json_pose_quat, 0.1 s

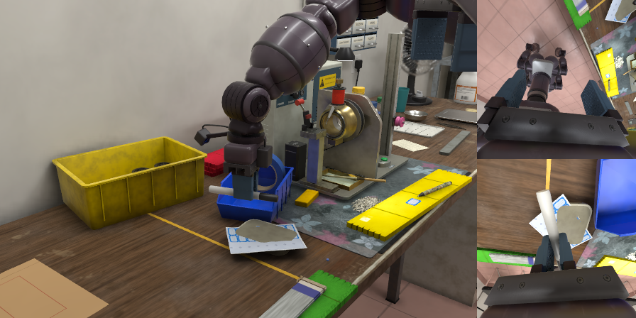R 703 -337 117, 1 1 -100, -42 -91 -2, 13. L 482 -71 403, 0 0 -100, 0 -100 0, 94. Camera 761 462 468, -5 -94 -34, -100 6 0
{"right": {"position": [0.703, -0.337, 0.117], "rotation": [0.008, -0.977, 0.214, -0.003], "gripper": 0.013}, "left": {"position": [0.482, -0.071, 0.403], "rotation": [0.000, 1.000, 0.000, 0.001], "gripper": 0.094}}

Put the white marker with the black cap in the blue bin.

{"right": {"position": [0.699, -0.364, 0.117], "rotation": [0.007, -0.954, 0.299, 0.000], "gripper": 0.000}}
